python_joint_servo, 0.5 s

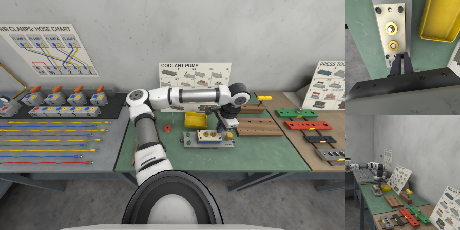R joints -26 89 82 122 86 97 162, 575 -233 80, -1 0 -100, 98 20 0, 8. Torso joints 625. Base. Head 0 49. Camera 248 0 564, 66 0 -75, 0 -100 0
arm.servo_j([-0.450, 1.555, 1.428, 2.126, 1.503, 1.700, 2.836])
arm.gripper.move(0.008)
torso.move(0.625)
base.move(0.000, 0.000, 0.000)
head.move(0.001, 0.850)

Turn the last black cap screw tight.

arm.servo_j([-0.449, 1.557, 1.425, 2.125, 1.500, 1.703, 2.824])
arm.gripper.move(0.019)
torso.move(0.623)
